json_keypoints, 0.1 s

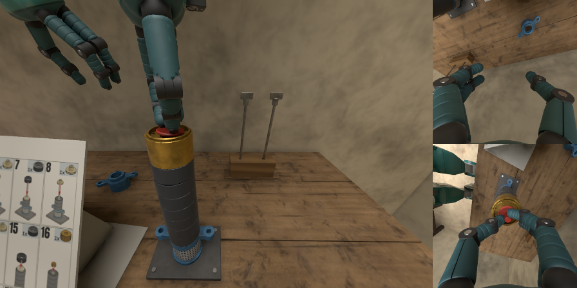R 363 53 299, -3 -1 -100, 94 34 -3, 12, tips 0 -8 144, 12 12 144, -12 32 146. L 498 234 333, 35 -16 -93, 38 93 -1, 73, tips 0 46 145, 12 -44 146, -12 -44 146. Base. Head 0 29. Camera 198 0 354, 88 0 -48, 0 -100 0
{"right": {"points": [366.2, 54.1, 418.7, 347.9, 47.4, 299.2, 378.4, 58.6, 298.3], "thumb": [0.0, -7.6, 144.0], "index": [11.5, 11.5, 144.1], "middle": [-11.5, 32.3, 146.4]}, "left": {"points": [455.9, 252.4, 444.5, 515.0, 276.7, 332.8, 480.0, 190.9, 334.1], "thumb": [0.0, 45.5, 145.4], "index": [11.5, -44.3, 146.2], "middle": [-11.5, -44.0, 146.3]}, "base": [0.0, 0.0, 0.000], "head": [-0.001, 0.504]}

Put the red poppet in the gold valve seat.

{"right": {"points": [367.5, 53.2, 407.1, 355.2, 48.5, 287.5, 373.9, 55.3, 286.9], "thumb": [0.0, -3.1, 142.2], "index": [11.5, 5.2, 141.6], "middle": [-11.5, 32.7, 146.0]}, "left": {"points": [456.6, 252.3, 443.3, 515.6, 276.8, 331.5, 480.4, 190.6, 332.8], "thumb": [0.0, 45.1, 145.4], "index": [11.5, -44.6, 146.2], "middle": [-11.5, -43.8, 146.3]}}
